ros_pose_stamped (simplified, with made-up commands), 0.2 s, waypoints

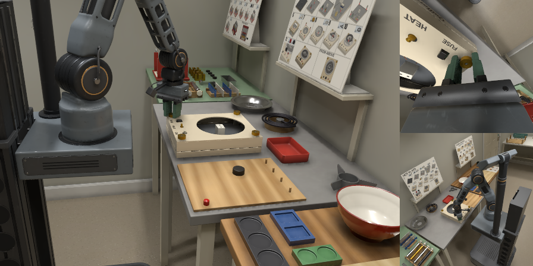R 318 185 75, 0 -1 -100, -79 62 0, 24. Base. Camera 178 -964 501, 19 90 -40, 98 -19 5
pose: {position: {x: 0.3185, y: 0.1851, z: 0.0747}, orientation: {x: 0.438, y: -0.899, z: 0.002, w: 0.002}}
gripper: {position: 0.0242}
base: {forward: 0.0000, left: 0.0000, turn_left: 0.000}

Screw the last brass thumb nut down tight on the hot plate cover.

pose: {position: {x: 0.3178, y: 0.1845, z: 0.0746}, orientation: {x: 0.412, y: -0.911, z: 0.002, w: 0.002}}
gripper: {position: 0.0000}
